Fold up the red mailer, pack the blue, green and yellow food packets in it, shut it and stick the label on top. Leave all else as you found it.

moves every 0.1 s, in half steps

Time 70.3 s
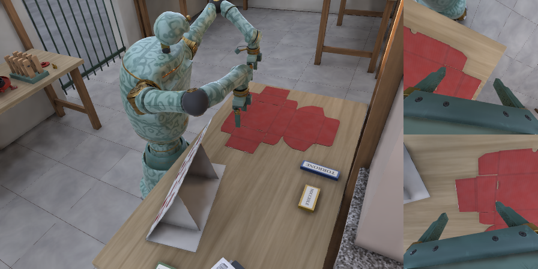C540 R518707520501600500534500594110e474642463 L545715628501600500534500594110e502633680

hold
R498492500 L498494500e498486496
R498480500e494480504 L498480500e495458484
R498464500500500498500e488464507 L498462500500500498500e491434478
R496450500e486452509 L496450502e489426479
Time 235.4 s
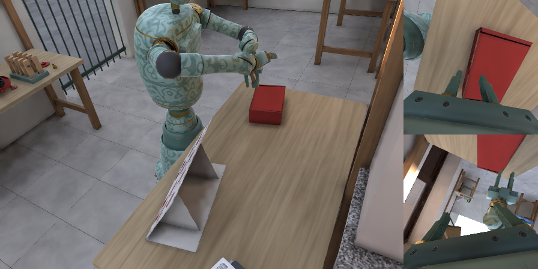C540 R546657550550542576420556522100e455614480 L540710589510599497596490472040e539672661

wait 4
R498500500
hold
hold
hold
B500498500
B500492498
B500484495
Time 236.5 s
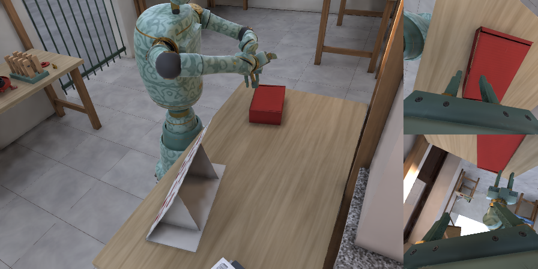C540 R546657549550542576420556522100e454614479 L539710588510599496596490472040e539672659

R498500496 B501476492
B501468490
B500461488
B500454486
B500450484
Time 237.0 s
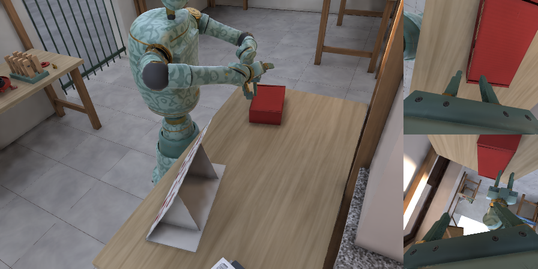C540 R538657527553542574421556526100e444614461 L533710566509599496594490469040e536672638

B501447483
B501445483
B501443483
B500443483
B500445483
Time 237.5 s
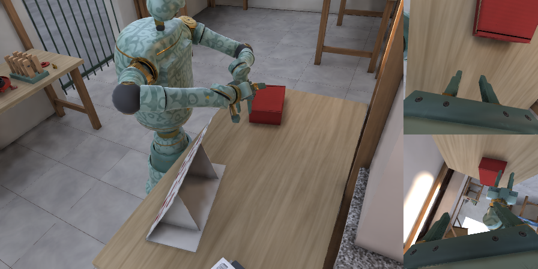C540 R524657492558542570423556531100e426614432 L522710531509599496592490463040e529672603

B500448483
B500452485
B501458487
B501464489
B500472491
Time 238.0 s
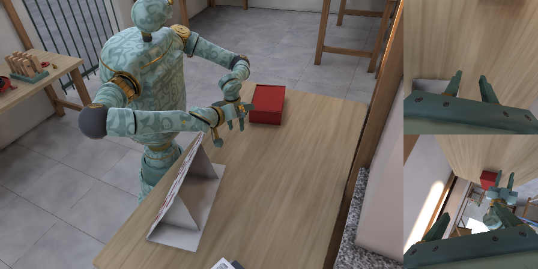C540 R511657463561541567425556535100e410614409 L510710503509599496590490458040e521672574

B500479494
B500487496
hold
hold
hold
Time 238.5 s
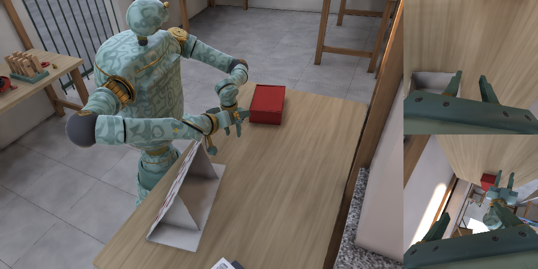C540 R507657457562541566425556536100e406614404 L507710496509599495589490456040e519672567

hold
hold
R487504455e473526489
R479508409e455552482
R472510385498502498500e449562483
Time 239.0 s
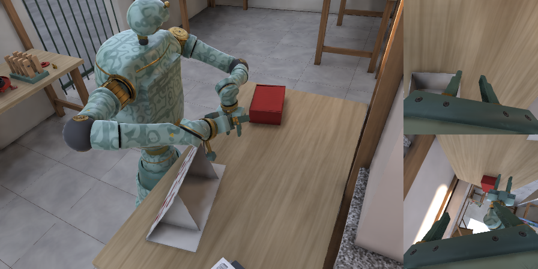C540 R505658448562542566425556536100e401620402 L508710496509599495589490457040e519672567

R474512387496502498493e453552489
R474512389490506495500e458546492
R474512389486510493495e458532498
R474512385483514491500e462522500
R474510385483514491495
